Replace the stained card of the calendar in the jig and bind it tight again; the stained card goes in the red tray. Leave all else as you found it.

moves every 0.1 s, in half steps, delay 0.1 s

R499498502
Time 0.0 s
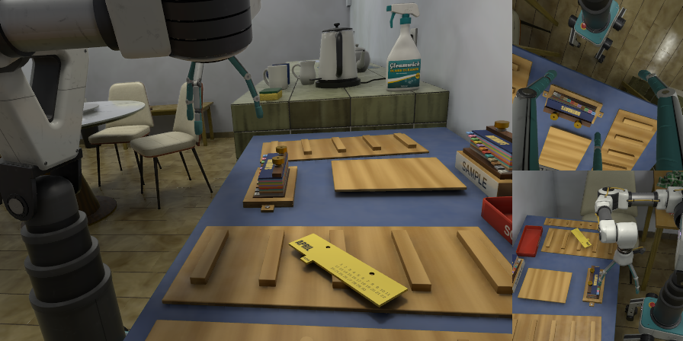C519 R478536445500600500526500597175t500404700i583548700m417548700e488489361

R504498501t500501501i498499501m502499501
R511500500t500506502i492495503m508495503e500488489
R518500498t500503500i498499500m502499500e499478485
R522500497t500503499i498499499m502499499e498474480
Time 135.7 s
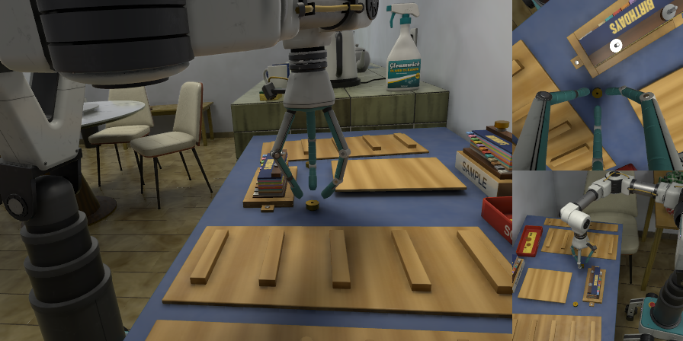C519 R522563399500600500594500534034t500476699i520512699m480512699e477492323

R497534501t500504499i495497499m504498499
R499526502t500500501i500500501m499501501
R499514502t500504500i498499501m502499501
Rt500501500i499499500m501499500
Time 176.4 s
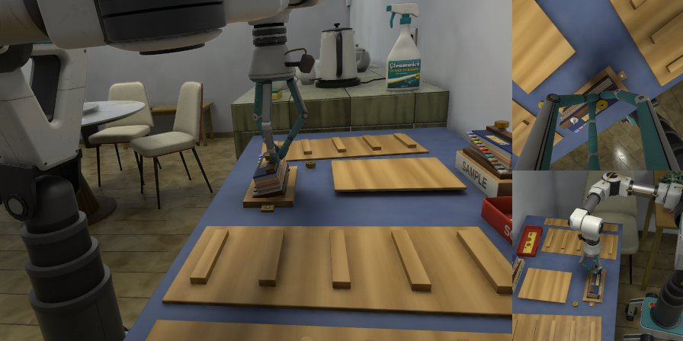C519 R509552419500600500402500478009t500494695i511508697m488494695e483487335

R499498502t500484503i517508502m488513503
Rt500491502i507502502m494513503
Rt500496501i500499501m499508501
R499498502500494500500t500502501i499499501m504503501
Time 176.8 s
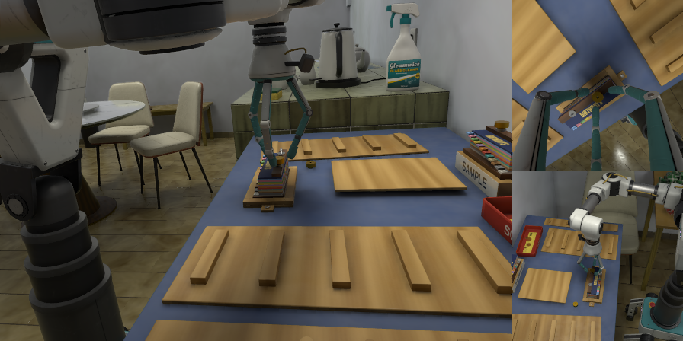C519 R509552419500600500402500478043t500474699i526516699m475512699e483487335

R499504502500464500500t500504500i496497500m505498500
R499508502500430500500t500504500i496497500
R497508501500404500500i495497500m503498500
R497502501500396500500t500501500i498499500
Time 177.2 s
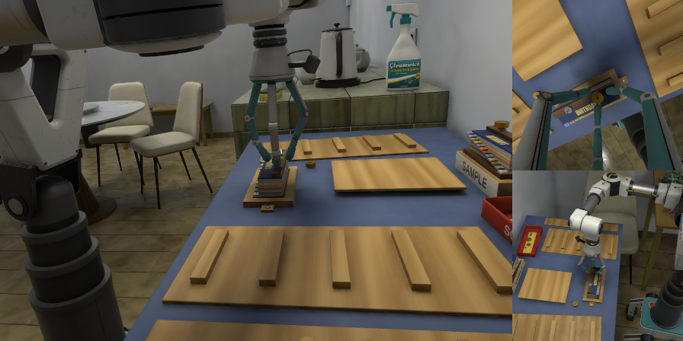C519 R509553419500600500411500453034t500478699i522512700m480512700e483487334

R497500501498392499500t500507499i493496498m508495498
R499498502498398499500t500503500i497499500m503498500
R499498504500428500500t500504500i496498500m504498500
R499498502500464500500t500499501i498499501m499501501
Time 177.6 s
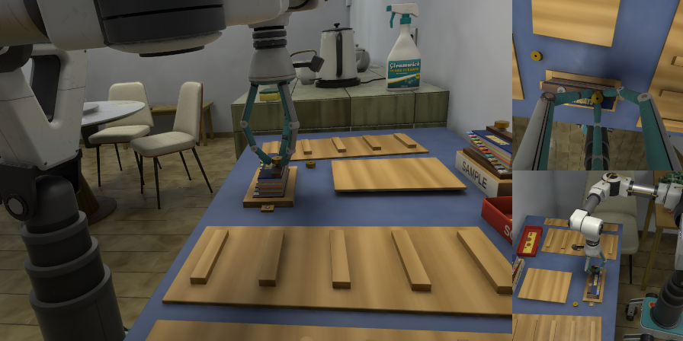C519 R509553419500600500456500410024t500482699i517510699m484509699e483487335

Ri496498500m499501500
Rt500498500i496498500
Rt500504499i497498499m505497499
Rt500512496i489493495m514492495
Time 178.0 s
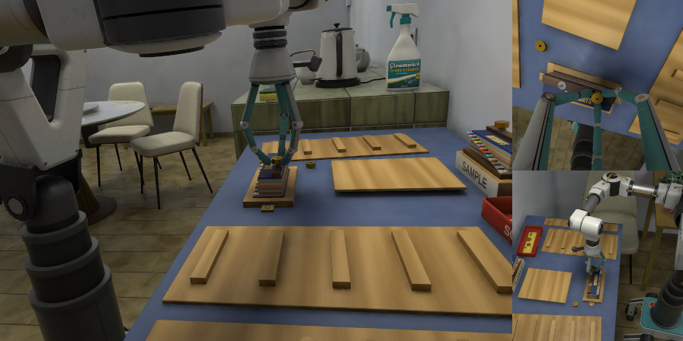C519 R509553419500600500464500407023t500481700i514508699m484509700e483487334

Rt500518494i481489491m522487491
Rt500513496i485491494m516491494
hold
Rm514490494
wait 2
R499500504500516500500
R499502504500534500500
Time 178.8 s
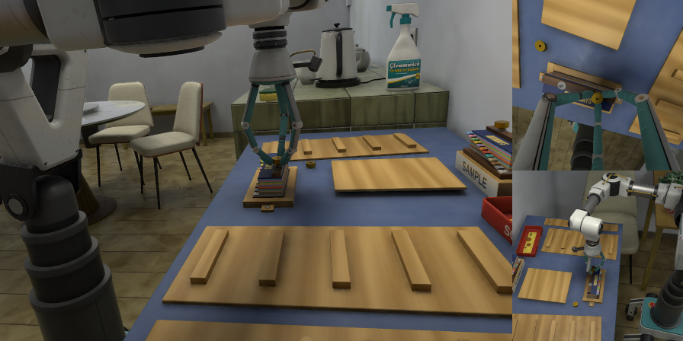C519 R509553419500600500464500407017t500484699i512508698m487508699e483487334

R499502504500546500500
R499502502500550500500
R499502502500550500500t500514495i482492493m514486493
R499502502500550500500t500516495i479492492m515483493
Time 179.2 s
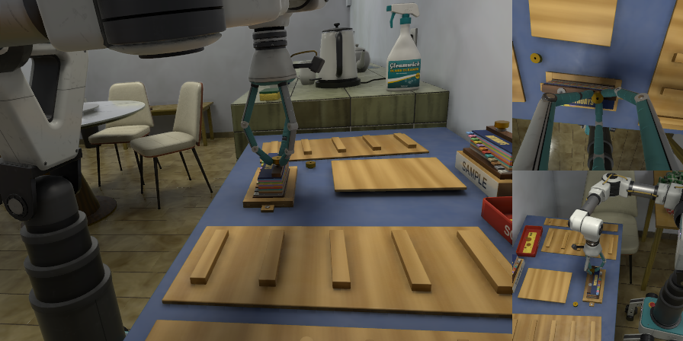C519 R509553419500600500444500417018t500485699i514506699m489510698e483488335

R499502502500550500500t500518494i475492491m515481492
R500502500498548499500i473494490
R500502500498534499500t500517494i473496490m515485492
Ri472496490m517483491
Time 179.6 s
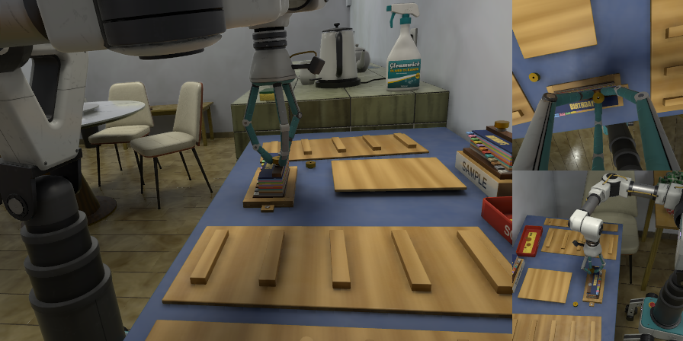C519 R509553419500600500422500437017t500485698i515504699m489508698e483488335

R497500501500506500500
Rt501515495i474498492m519481491
hold
Ri474500491m518481490
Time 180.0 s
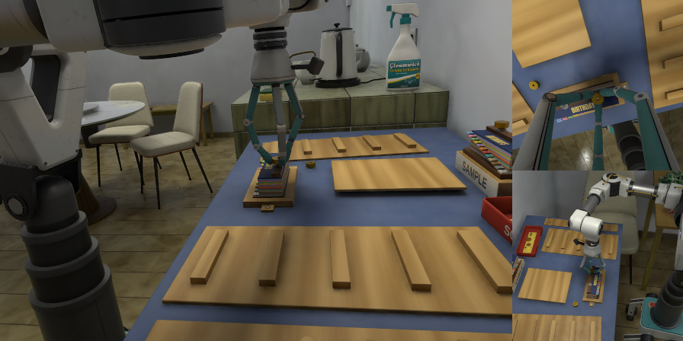C519 R509553419500600500417500444016t500486698i514503698m488509699e483488334

R497500503500508500500
R497500503500522500500t501516494i473501491m518480490
R497500503500536500500
R497500503500544500500i472503491m518479490
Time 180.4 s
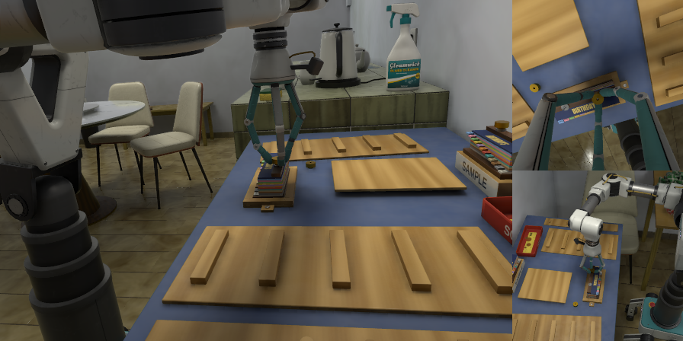C519 R509553419500600500414500450016t500486698i513503698m488510699e483488334

R497500503500540500500
Rt501514495i472504491m516476490
R497500503500512500500t501514495m515474490
hold
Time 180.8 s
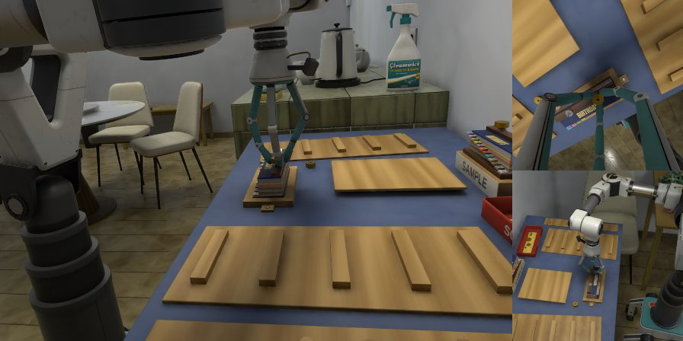C519 R509553419500600500405500468016t500487698i514503698m489512699e483488334

Rt501514495m514472490
hold
R497500503500496500500t501513496i474505492m513473491
R497500503500488500500t501512496i475505493m512475491
R497500503500474500500t501511497i477505494m511476492
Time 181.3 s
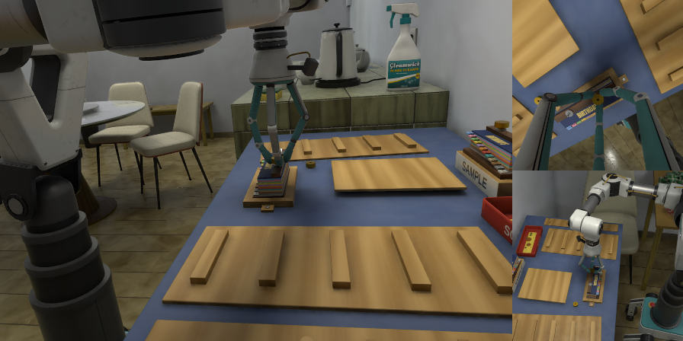C519 R509553419500600500406500467016t500486698i513503698m488511699e483488334

R497502503498462499500t501510497i479505494m511478493
R497502503498456499500t501506498i490500497m507490496
R496500505500460500500t500501500i499500500m502500500
R496500505500466500500t500500499i501500500m501502500
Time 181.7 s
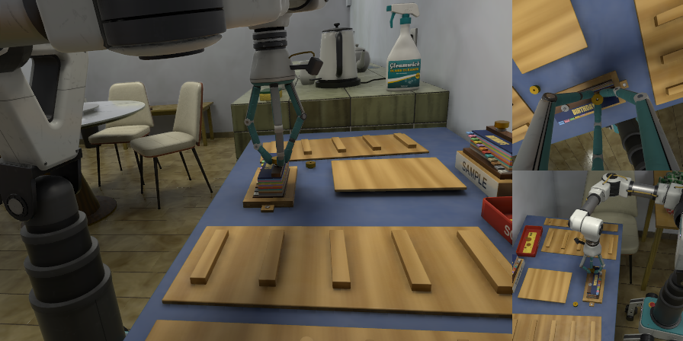C519 R509553419500600500415500447017t500485698i513504698m486509699e483488334

R497500503500472500500t500499500i502500500m501503500
R497498503500478500500t500499500i502501500m499502500
R499494502t500498500i502501500m498502500
R499492502t500493500i506505500m494502500
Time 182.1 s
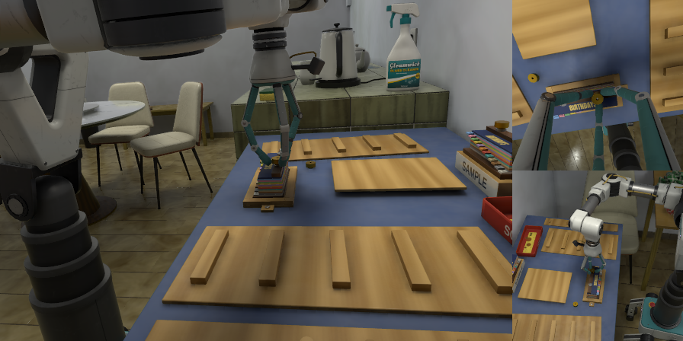C519 R509553419500600500425500434022t500483699i516504698m486512699e483488334

R499492502t500491500i506506500m494501500
Rt500494501i504506501m495500500
Ri502504501m497500500
hold
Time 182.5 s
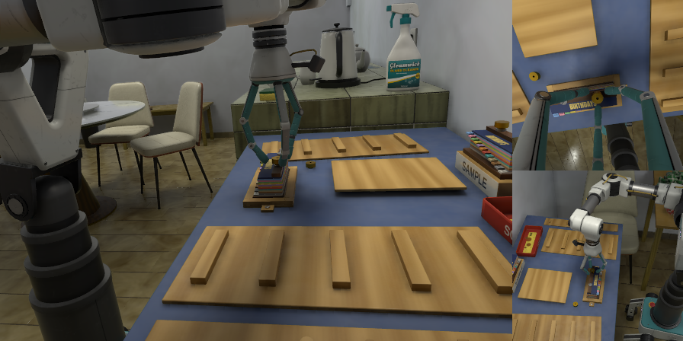C519 R509552419500600500426500433038t500474699i522511699m479513699e483487334

hold
R499488502i500501500
R499476502500498500500
R502462507500494500500
R505456515500488500500
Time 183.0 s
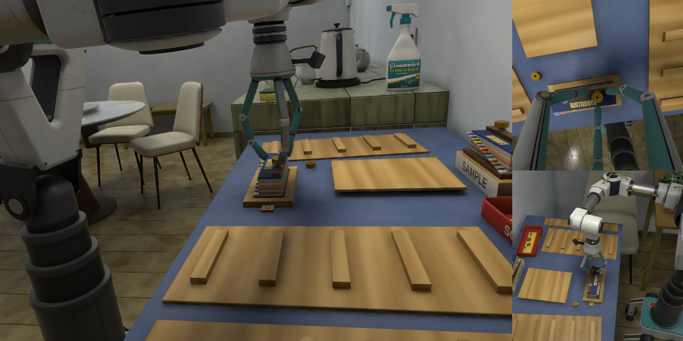C519 R509550419500600500426500433039t500474699i522513699m478513699e483487334

R515466535500470500500
R525480555498450499500t500499500i501501500m499500500
R540492580498426499500
R550498598498410499500m499500500
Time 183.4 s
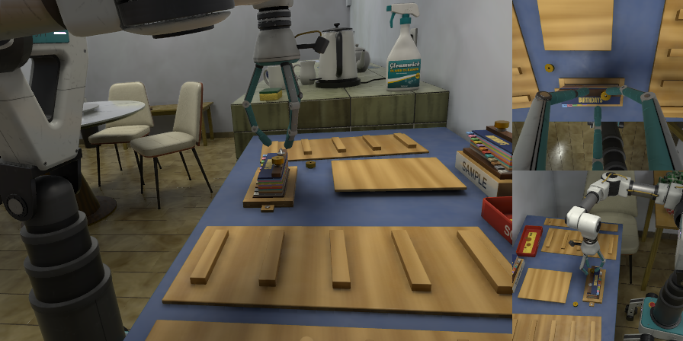C519 R512545425500600500442500419040t500474699i523513699m478513699e484483340

R557500609500398500500t500499500
R560500612500394500500
R556502606501396498500
R549506596501402498500t500501500i499499500m501499500
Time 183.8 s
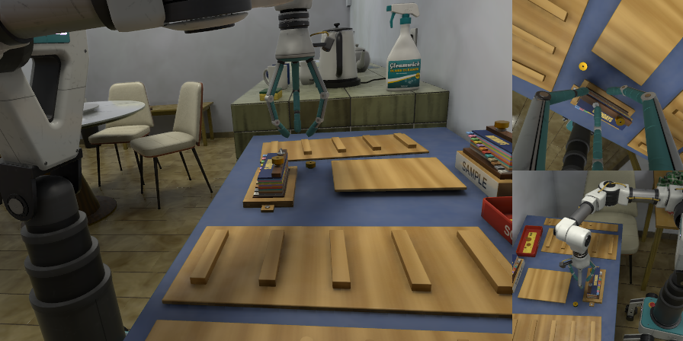C519 R523545444499600499499499400041t500473699i523514699m477513699e488482360

R538524573501410498500i500499500m500500501
R527544550503418499500t500502500i499499500m501499500
R514566526503426499500t500504499i495497499m505497499
R505576510503434499500t500501500i499500500m501500500
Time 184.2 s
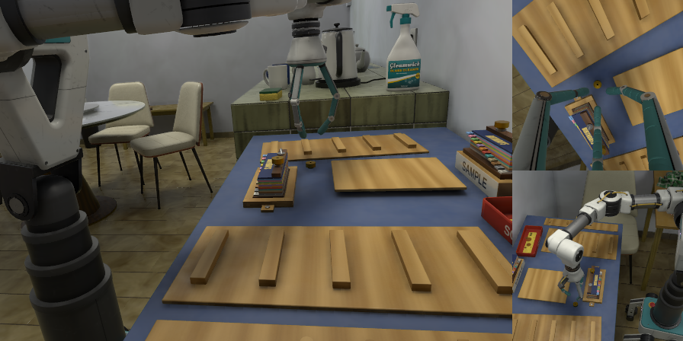C519 R530550456499600500550500414039t500475699i522513699m478513700e488483377

R499566504501448498500
R496546501501464498500
R497522501501480498500
R498508499
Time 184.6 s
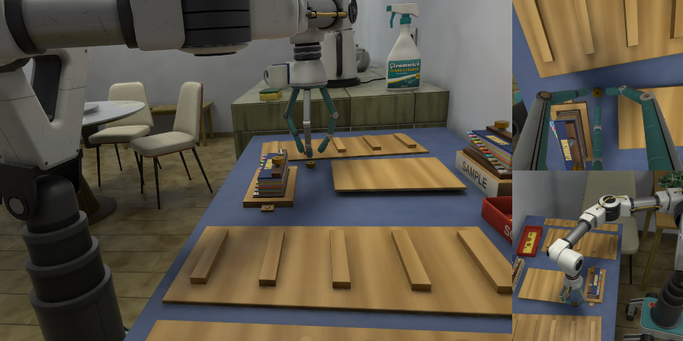C519 R530561457500600500574500432037t500475699i521512699m479513700e488489378

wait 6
R498498499
hold
hold
hold
R496508501i499500500m501499499
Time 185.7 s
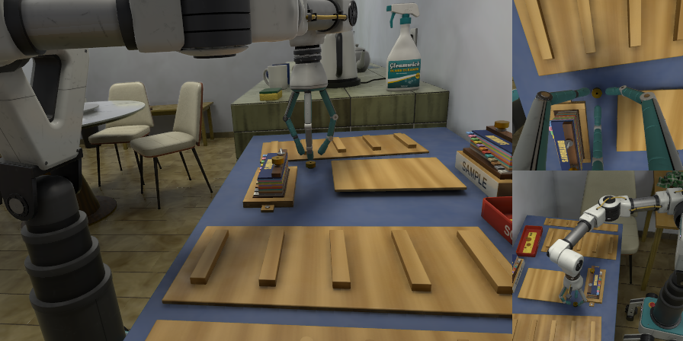C519 R530562456500600500575500434037t500475699i521513699m479513700e488490378

R496518501t500502500i498499500m502499500
R496530501t500503499i496497499m505497499
R497534501t500502500i499499500m501499500
R497526501t500504500i497498500m504498500
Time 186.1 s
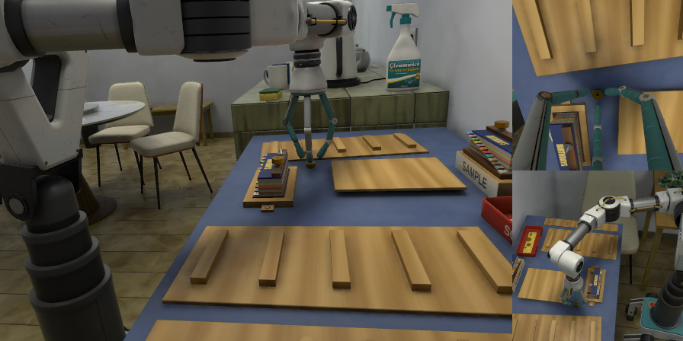C519 R530565456500600500575500434033t500477699i519511699m481511699e488491377

R497514501i497498501
Rt500500501i500500501m501500500
Rt500504499i494497498m506496498
Rt500502500i498499500m501499500
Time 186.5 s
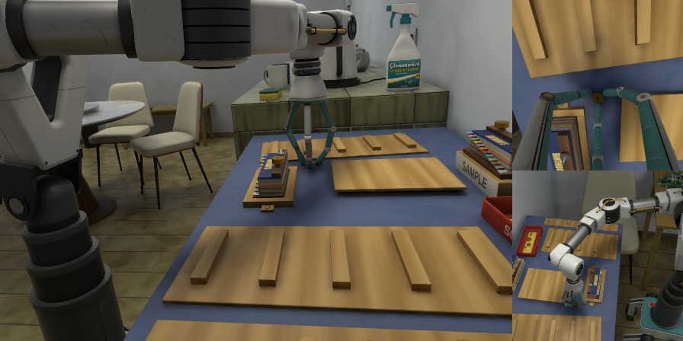C519 R530569456500600500575500434026t500480699i517510700m484510699e488493378

Rt500505500i496498500m503498501
Rt500501500i499499500m501500500
Rt500504498i494496497m506496497
R500500500t500506497i491495496m509495496
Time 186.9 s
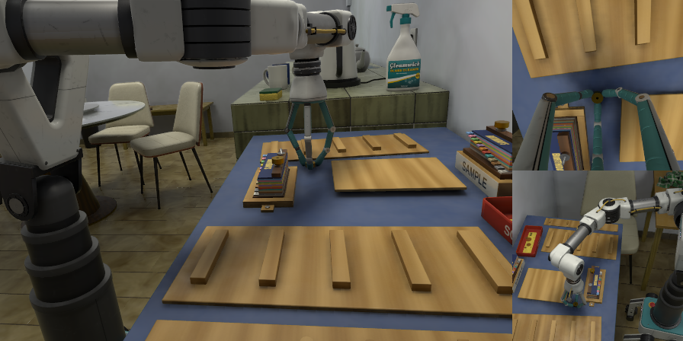C519 R530569456500600500575500434021t500483700i515509700m486508700e488493378

Rt500506498i492496497m508495497
Rm507496498
hold
Ri493495498m507495498
Ri492495497m508495497
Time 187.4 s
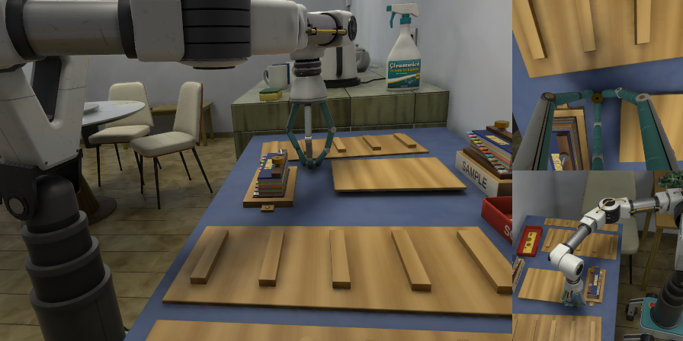C519 R530569456500600500575500434019t500484698i513508698m487508699e488493378

Rt500506498
hold
R497496501t500507498i491495497m508495497
R497486501500498500500m509494497
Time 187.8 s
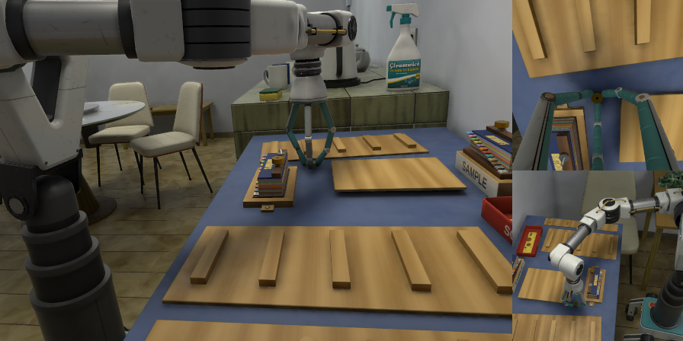C519 R530569456500600500575500434019t500484698i514508698m487508699e488493378

R497472501500492500500
R497444501500466500500
R496422499500436500500t500508498i490494497
R493406495500414500500m510493496
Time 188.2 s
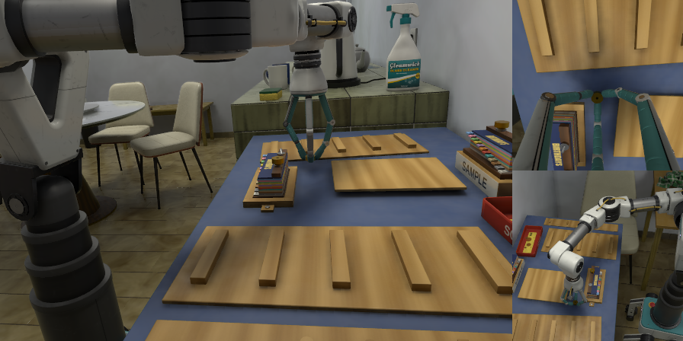C519 R530563456500600500582500443019t500484698i513508698m487508699e488491378

R489408490500406500500i490494496
R474426476500406500500i489493496m511493496
R458452458500410500500
R437474438500412500500t500509497
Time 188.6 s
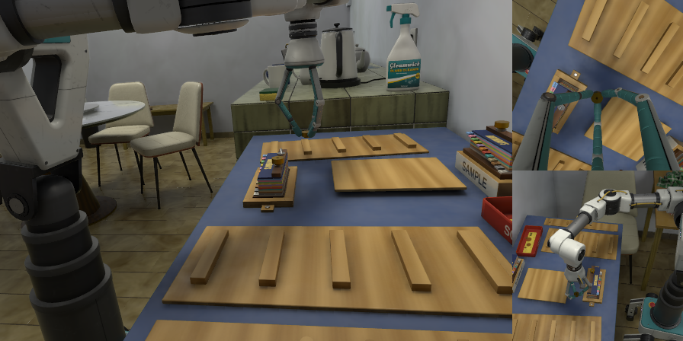C519 R527548454500600500600500496018t500483699i513507699m487507699e488483375

R425488425500416500500
R428498428497426501500
R440504441497440501500
R462512463497462501500
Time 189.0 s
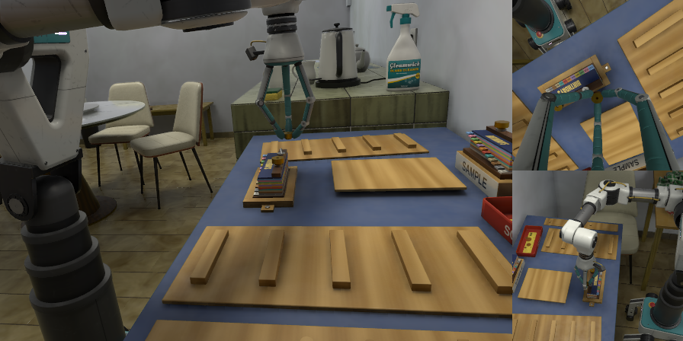C519 R515547442501600500590499543018t500484698i513507699m487507699e488482358

R479518482499480502500
R491516495499492502500
hold
hold
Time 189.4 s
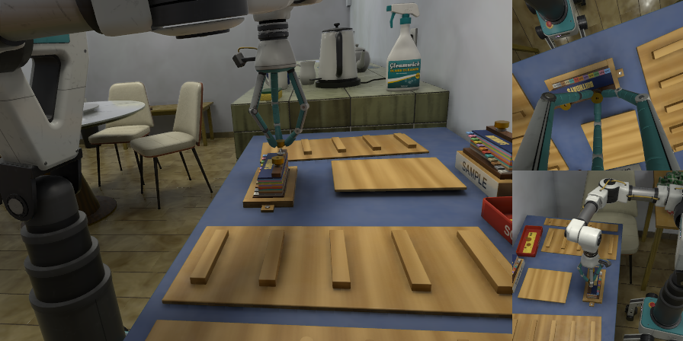C519 R511549438500600500583500555018t500484698i513507699m487508699e487484352

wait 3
R499498504
hold
Rt500508498m510492496
hold
hold
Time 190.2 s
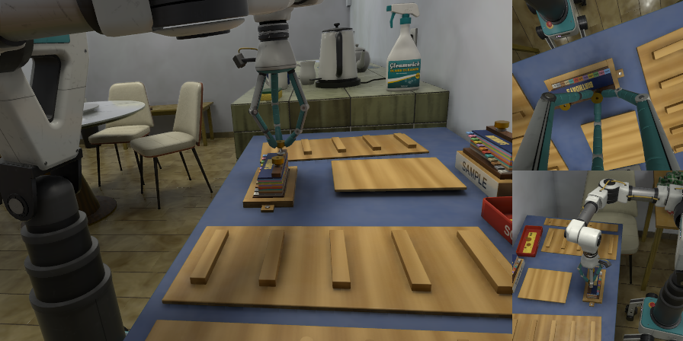C519 R512550438500600500584500555018t500484698i513507699m487507699e487484353

R499500504
R501504504
R501506504500498500500
R501506503500492500500
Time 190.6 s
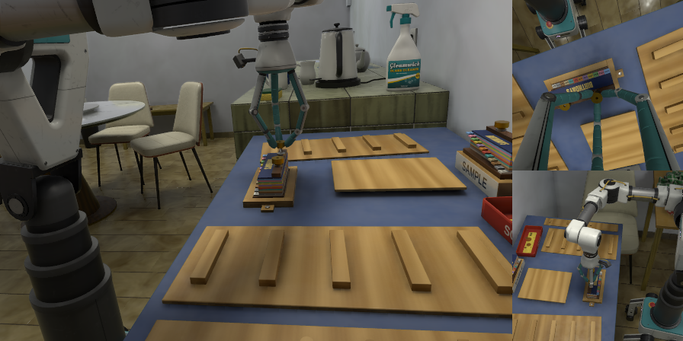C519 R512550438500600500584500555018t500483699i513507699m487507699e487484353

R499504502500482500500
R499504502500472500500
R499504504500464500500
R499504504500460500500
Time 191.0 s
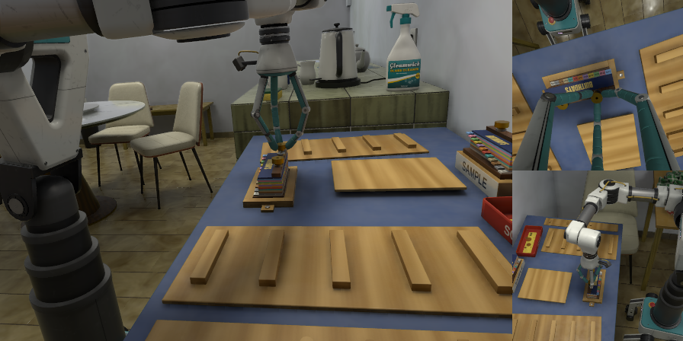C519 R512551438500600500578500562018t500483699i513507699m487507699e487485353

R497504503500462500500
R497504501500466500500
R497502501500476500500
hold
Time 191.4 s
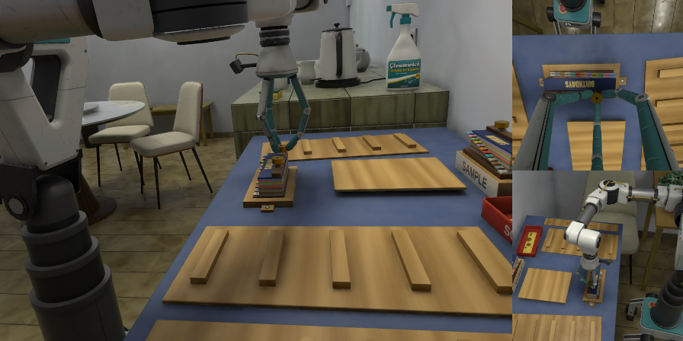C519 R512552438500600500562500579018t500483699i513508699m487506699e487485353

Ri491492496m512494495
R499498502
R499498502500502500500
hold
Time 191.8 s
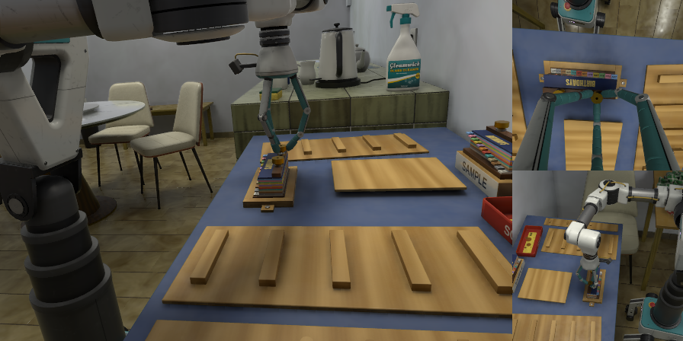C519 R512552438500600500557500582018t500483699i513507699m486506698e487485353

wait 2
Rt500509497m513495496
R499498502500508500500
R497498501498548499500
R497498501498596499500
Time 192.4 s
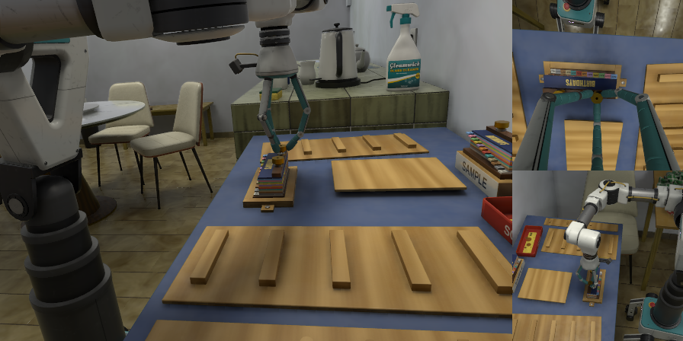C519 R512552438500600501559500581018t500484698i513507699m486507698e487485353

R497500501498630499500
R497498501500642500500i489494496m509492496
R497498503500646500500
R497498503500646500500i488494496m508490496
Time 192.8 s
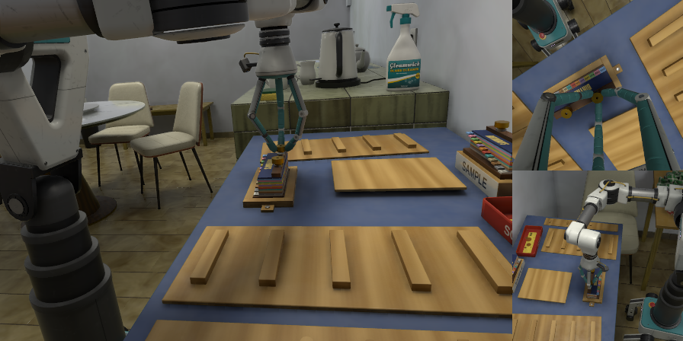C519 R512552438500600500596500527018t500484698i514506699m489509698e487485353

R497500503500646500500
R497500503500646500500
R497500503500648500500
R497498503500648500500
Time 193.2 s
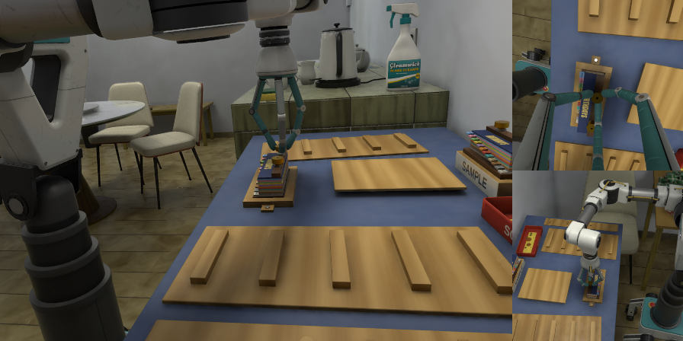C519 R512552438500600500581500442018t500484698i514507699m488508698e487485353

R497498503500648500500
R499498504500646500500
R499498504500646500500
R499498504498646499500
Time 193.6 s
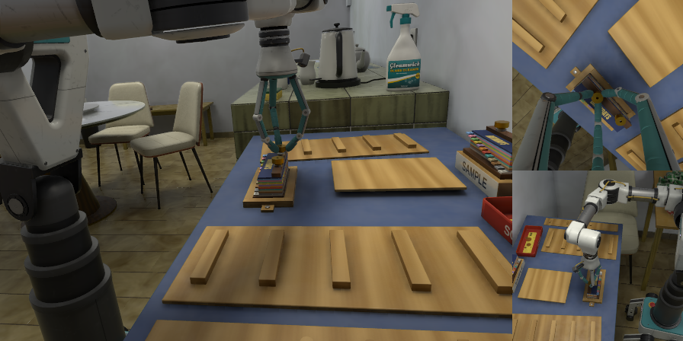C519 R512552438500600500505500400018t500484698i514507699m488508698e487485353

R499500504498648499500t500508498i488494496m509489496
R499500504498648499500
R499498502500648500500
R499498502500646500500
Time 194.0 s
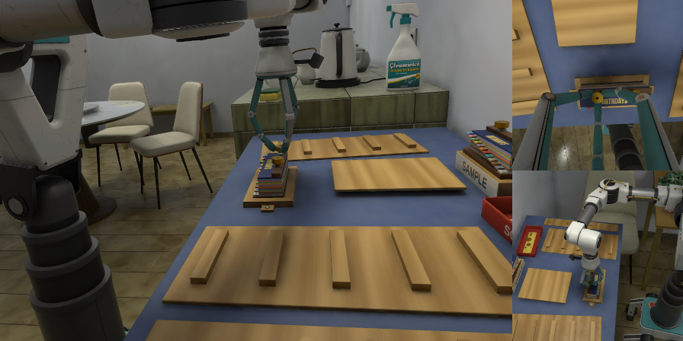C519 R511552438500600500426500433018t500484698i514507699m488508698e487484353

R501498503500646500500
R499500502500646500500
R499500502498648499500e500508500
R499500502498648499500
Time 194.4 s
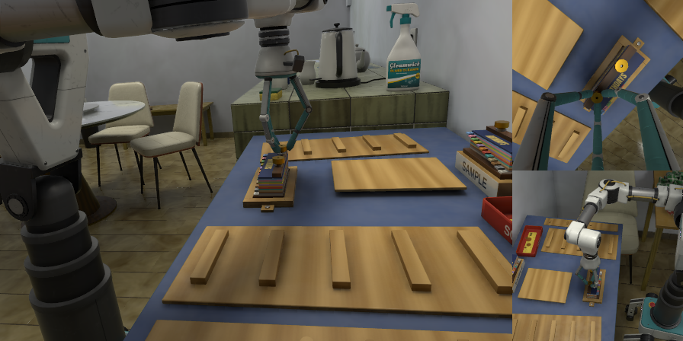C519 R512552438500600500401500516018t500483699i513507699m488507698e487484353

R499500502500648500500
R499498502500648500500t500507498i492496497m507493497
R497498501500646500500t500502499i497499499m502498499
R497500501500638500500t500499500i501500500m499500500
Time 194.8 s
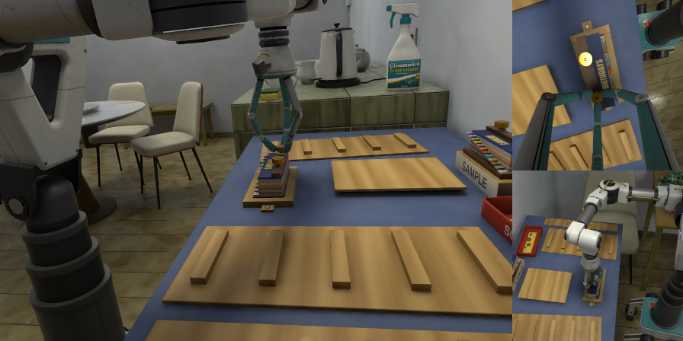C519 R512552438500600500451500587018t500483699i513507699m487507699e487485353

R497500501500598500500t500498500i501500500m499500500
Rt500498500i502501500m499500500
Rt500498500i503502500m498500500
hold
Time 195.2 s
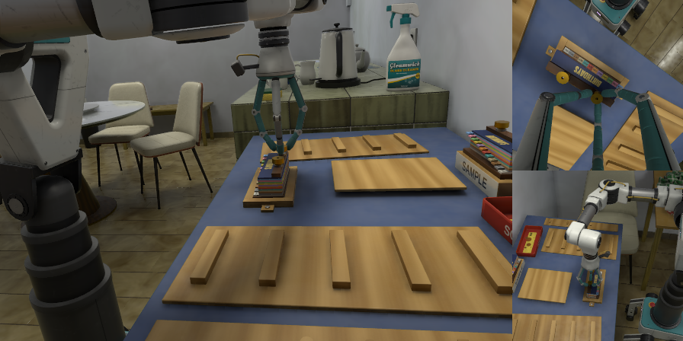C519 R512552438500600500513500599023t500481699i514508699m485509699e487485353

Rt500500501i501501500m499499499
R499498504500492500500t500501500
R499498504500450500500
R499498504500404500500m501500500
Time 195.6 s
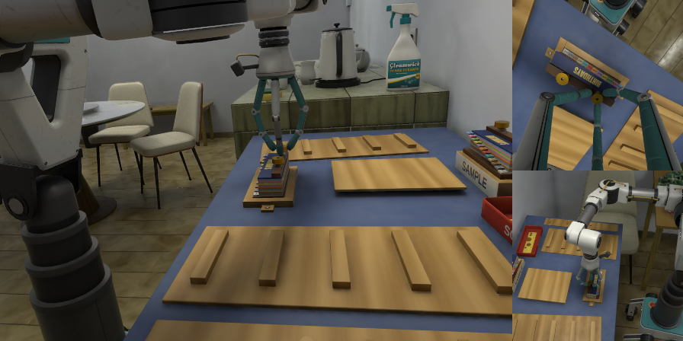C519 R512552438500600500513500599026t500480699i517509699m483509698e487485353

R499498502500370500500
R499498502500356500500t500499500i501501500m499501501
R497498501500354500500t500498501i502501501m498501501
R497498501500352500500
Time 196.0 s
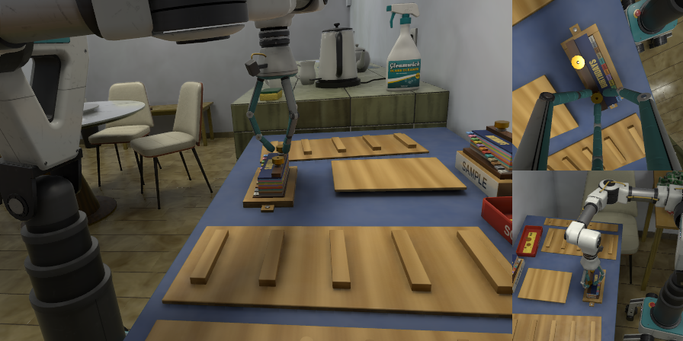C519 R512552438500600500448500585026t500481699i517509699m484509699e487485353

R497498501498352499500m499501500
R499498502501352498500m499501500
R499498504501352498500
R499498504500354500500
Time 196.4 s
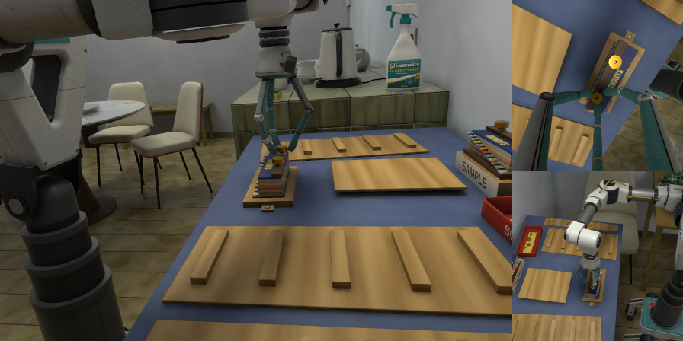C519 R512552438500600500401500512029t500479700i518510700m482510699e487485353

R499498502498354499500
R499498502500352500500
R499500502500352500500
R497500501500352500500t500499500
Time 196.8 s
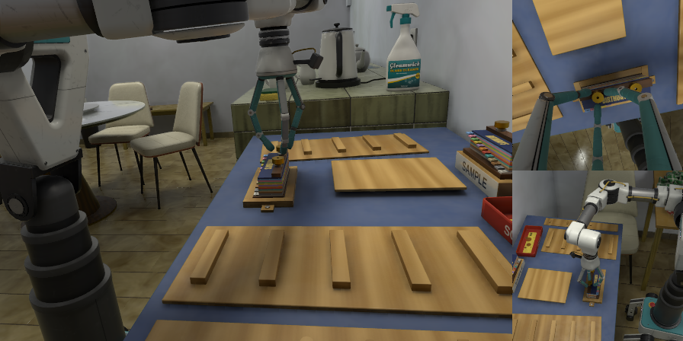C519 R512552438500600500428500430030t500479700i518510700m482511699e487485353

R497500503500352500500
R497498503500352500500
R499498502500354500500
R499498502500354500500
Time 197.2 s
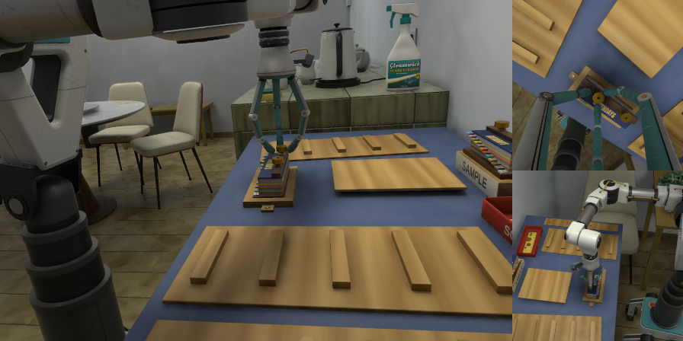C519 R511552438500600500510500400030t500478700i518510700m482511699e487485353

R499498502500354500500
R499498502500352500500
R499498502500352500500
R499498502500352500500
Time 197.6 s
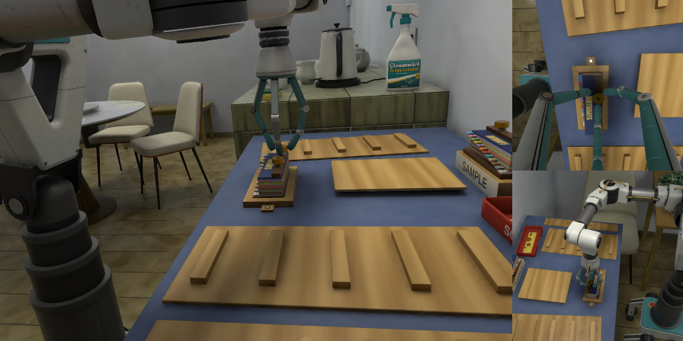C519 R512552438500600500584500445030t500478700i518510700m482511699e487485353

R497498503500352500500
R497498503500352500500t500503500i497499500m502499500
R497498501500352500500t500506500i495498500m504498500
R499498502500362500500i495498500
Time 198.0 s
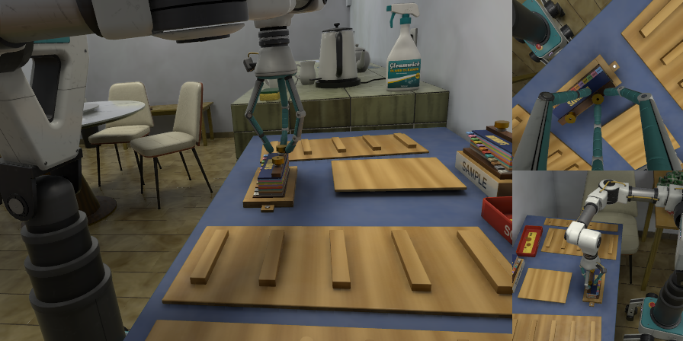C519 R512552438500600500595500532029t500479700i518510700m482510699e487485353

R499500502500402500500t500506500i495497500m504498500
Rt500503499i497498499m504498499
Rt500507497i492494496m508495497
Rt500509496i490493495m511494495
